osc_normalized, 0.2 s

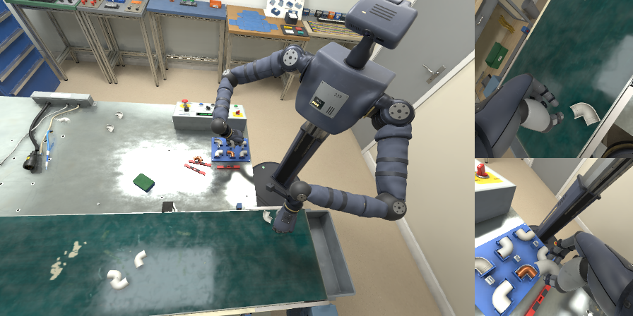R 343 -273 146, -1 -3 -100, -91 41 0, 21, tips 15 28 124, 24 64 125, 6 64 125, -10 40 63, -21 39 57. L 543 158 191, -21 -7 -97, -90 -37 22, 4, tips 15 -33 124, 15 -60 126, 7 -44 74, -10 -40 66, -21 -39 59. Base. Camera 899 121 1011, -48 -30 -83, -67 73 13

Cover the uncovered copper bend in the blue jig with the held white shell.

[-0.054, -0.034, -0.247, 0.012, -0.002, 0.375, 0.87, 0.000, 0.000, 0.000, 0.000, 0.000, 0.000, 0.000, 0.000, 0.000, 0.000, 0.000, 0.000, 0.000, 0.000, 0.000, 0.000, 0.000, 0.000, 0.000, 0.000, 0.000, 0.91, 0.000, 0.000, 0.000, 0.000, 0.000, 0.000, 0.000, 0.000, 0.000, 0.000, 0.000, 0.000, 0.000, 0.000, 0.000, 0.000, 0.000, 0.000]
